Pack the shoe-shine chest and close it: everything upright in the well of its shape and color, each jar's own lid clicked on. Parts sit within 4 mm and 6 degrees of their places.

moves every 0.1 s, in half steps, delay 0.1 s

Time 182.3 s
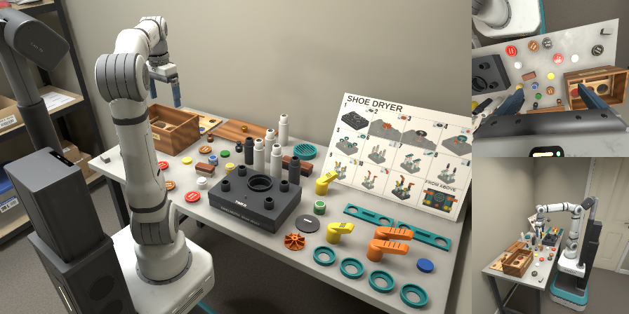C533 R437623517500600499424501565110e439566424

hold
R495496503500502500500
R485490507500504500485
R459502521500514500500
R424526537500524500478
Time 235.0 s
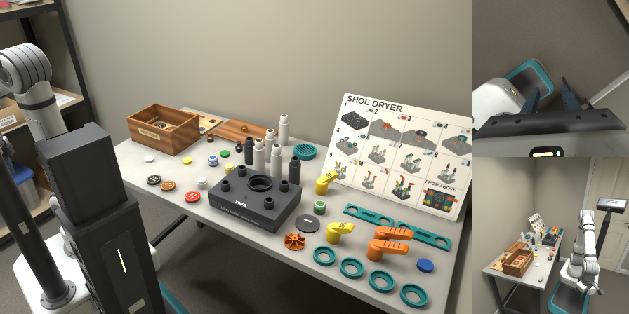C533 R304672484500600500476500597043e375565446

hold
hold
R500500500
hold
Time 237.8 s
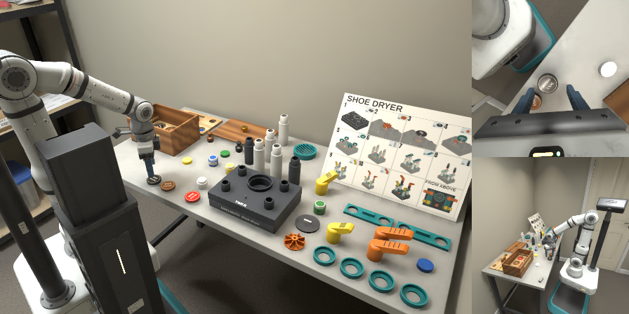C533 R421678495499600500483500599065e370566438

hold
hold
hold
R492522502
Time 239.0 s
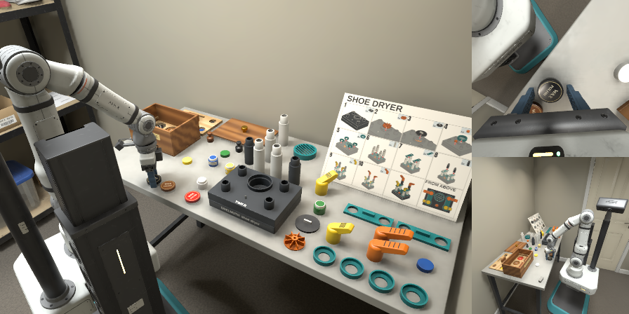C533 R420688495500600500484500599065e375566444

R500498500500500500474
hold
hold
hold
hold
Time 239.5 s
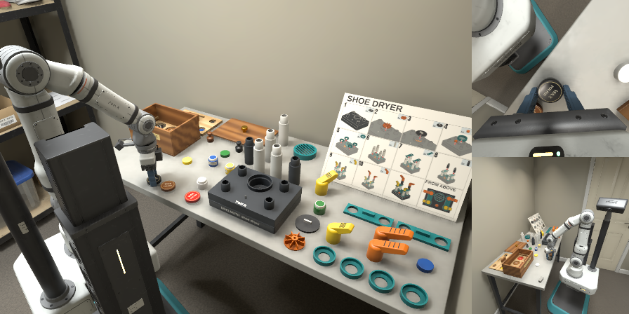C533 R420688495500600500484500599051e375566444

hold
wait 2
R500494500
R500482500
R499454503
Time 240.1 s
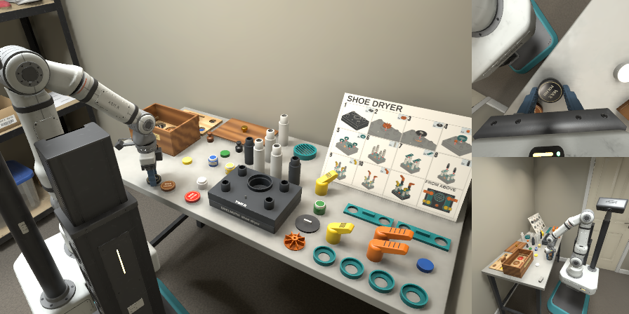C533 R420686495500600500484500599050e374566443

R497426511
R496402535500498500500
R493390565
R489392601500498500500
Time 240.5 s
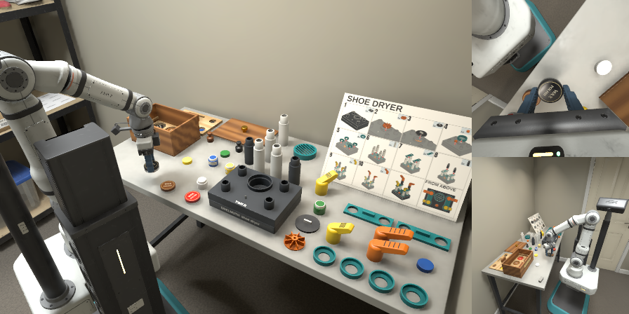C533 R419669501500600500483500599050e369566436

R485406626500496500500
R483438641
R484468646501496502500
R484492646501496502500
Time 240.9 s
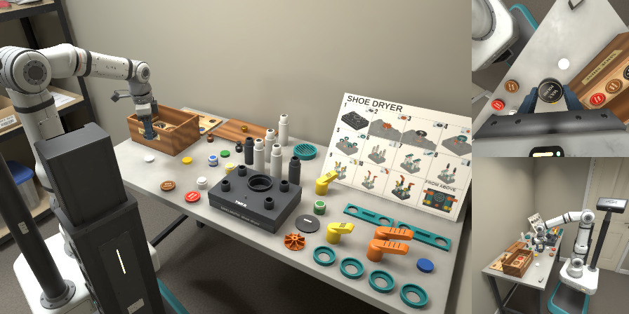C533 R416655527501600499481501598050e378566448

R484502646501496502500
R484508646503496501500
R485508645503496501500
R485510645502496499500
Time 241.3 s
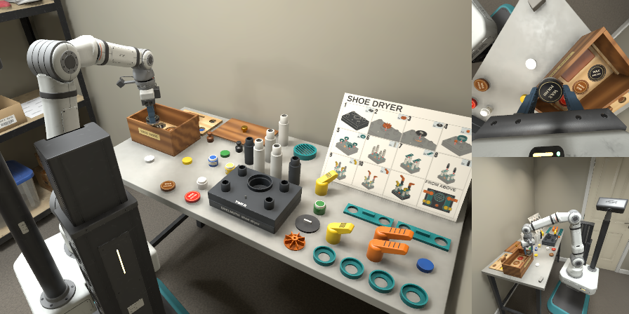C533 R413655556500600500478500598050e385569471

R484510643500496500500
R484510631500496500500
R489508612503496501500
R495506576
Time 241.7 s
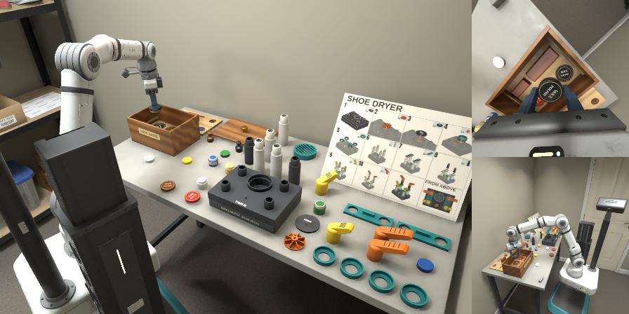C533 R410656582500600499476501597050e388578493

R496504543
R498502515
R500502504500500500500
hold
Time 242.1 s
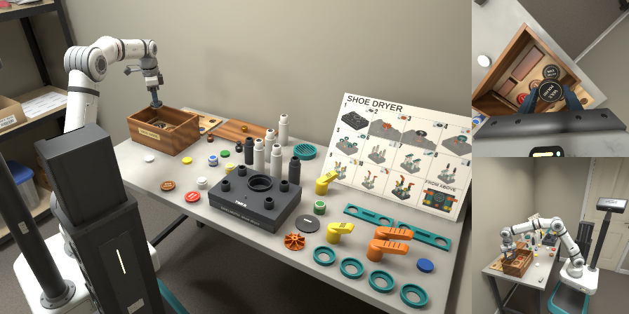C533 R410657587500600500475500597050e389581498

hold
hold
R494516501
R488536503
R489566505
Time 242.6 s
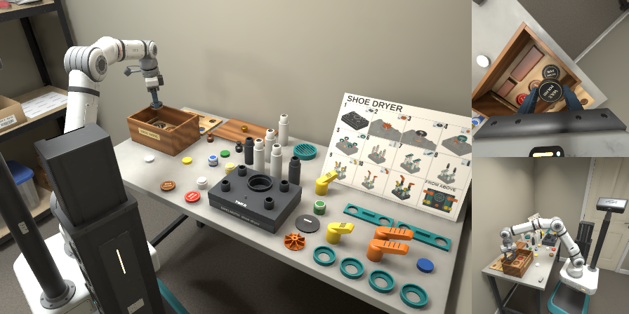C533 R409660587500600500475500597050e388582499

R495584503
R500590500
R500578500
R500556500
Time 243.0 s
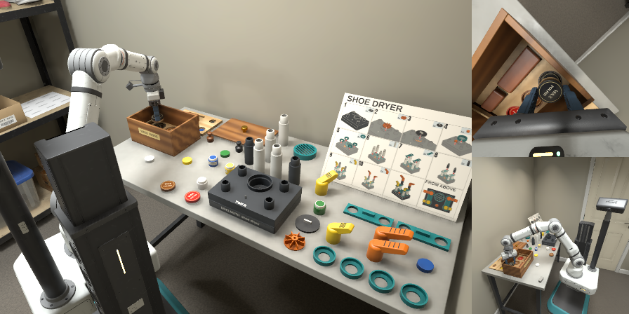C533 R408677588500600500475500597050e389584503

R500536500
R500516500
R500506500
hold
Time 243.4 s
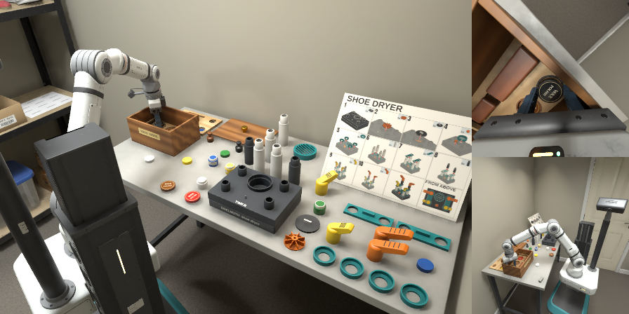C533 R408682588500600500475500597050e390586504

hold
R500500500500500500510
R500500500500500500506
hold
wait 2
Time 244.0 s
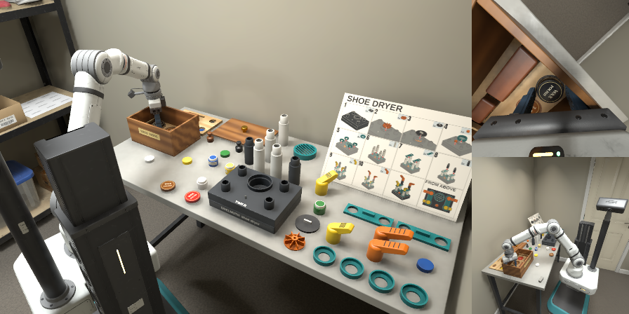C533 R408682588500600500475500597056e390586504

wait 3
R500492500
R500478500
R500448500
R500424500
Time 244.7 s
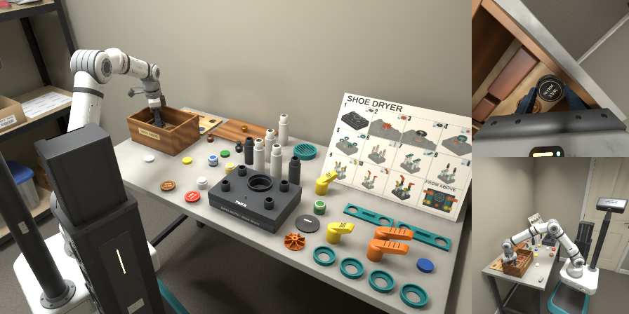C533 R408679588500600500475500597056e389585503

R501408497
R500414493
R504436476
R511464453500498500503
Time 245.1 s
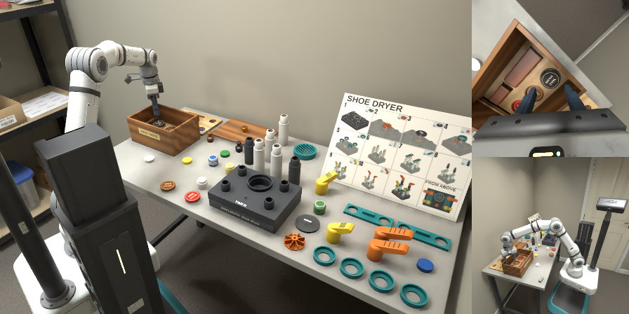C533 R408662587500600500475500597056e388581497

R522486416
R529496386500498500504
R534498367500498500500
R537498360498496501500
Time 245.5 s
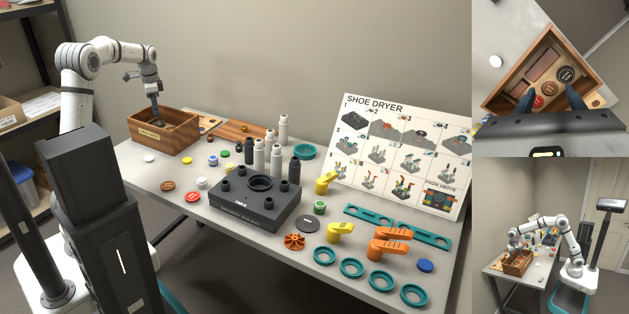C533 R413659569500600501474500597061e387572480

R536500359497496499500
R536500359499496498504
R536500359
R537500358498496501500
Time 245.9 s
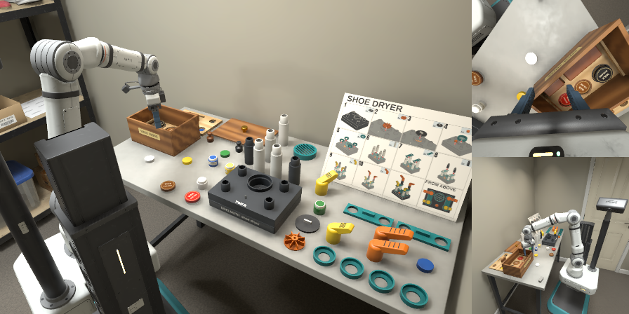C533 R420659541500600501471499596065e383567459

R536502359
R536506359497496499500
R537528358
R537552360499496498500
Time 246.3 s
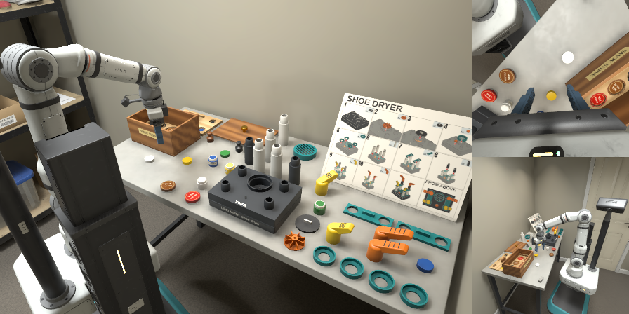C533 R427660513500600501469499595065e374566442

R534574371
R529578391497498499500
R520564425
R513540459497498499500
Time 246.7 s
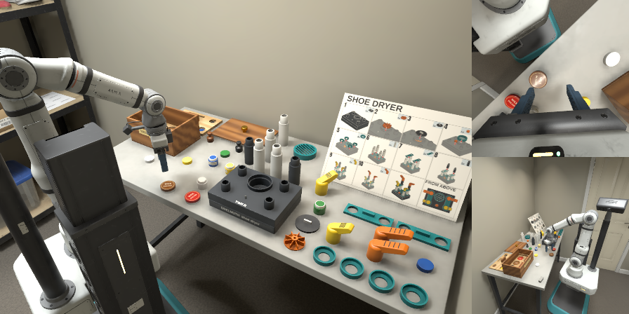C533 R432674489499600501468499595065e370566441

R507518484
hold
hold
hold
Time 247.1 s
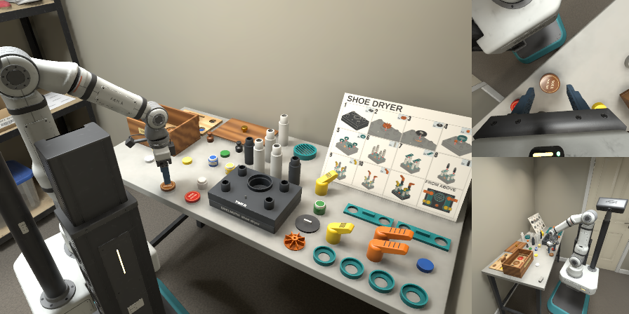C533 R433678486500600500467500594065e371566442

hold
R502524499
R503546498
R503552498
R502538499
